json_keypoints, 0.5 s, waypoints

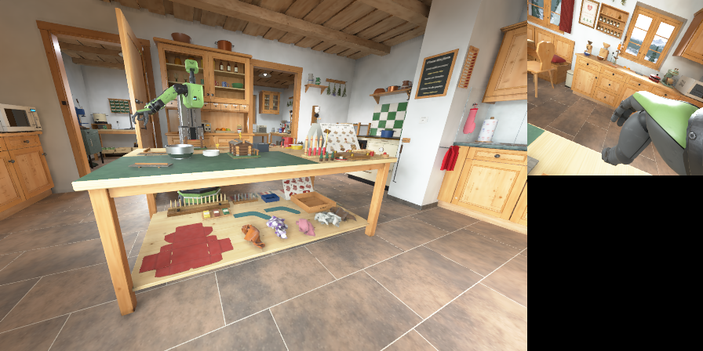R 386 -582 986, 17 -29 -94, -36 -91 22, 50, tips 15 15 124, 24 79 125, 7 80 126, -10 40 66. Base. Camera 2119 -818 988, -71 65 -27, 67 75 2
{"arm": {"points": [365.9, -547.2, 1098.8, 398.9, -550.8, 978.3, 373.8, -614.1, 993.5], "thumb": [15.4, 14.6, 124.4], "index": [23.9, 79.3, 125.3], "middle": [6.8, 79.5, 125.7], "ring": [-9.9, 40.3, 65.6]}, "base": [0.0, 0.0, 0.000]}

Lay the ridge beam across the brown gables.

{"arm": {"points": [366.2, -547.9, 1098.9, 398.3, -551.2, 978.1, 373.2, -614.8, 993.5], "thumb": [15.5, 14.4, 124.4], "ring": [-9.9, 40.3, 65.7]}, "base": [-0.5, -0.2, 0.049]}
